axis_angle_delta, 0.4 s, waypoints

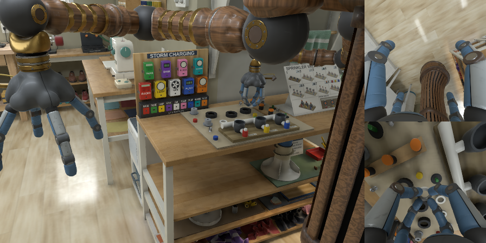R 613 -488 99, 1 -1 -100, -3 100 -1, 24, tips 0 -23 175, 24 0 175, 0 21 175, -24 0 176. L 376 624 327, -1 0 -100, 100 -1 -1, 195, tips 0 110 179, 110 0 179, 0 -110 179, -110 0 179. Camera -231 768 639, 68 -60 -41, -66 -75 0

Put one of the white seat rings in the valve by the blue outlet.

right position: -13.6 -1.2 2.4; rotation: 0.38 0.92 0.06 0.9; gripper: 1.0; thumb: 0.0 2.0 -1.3; index: -3.4 0.0 -2.3; middle: 0.0 -3.0 -2.2; ring: 3.3 0.0 -2.2
left position: 0.0 0.0 0.0
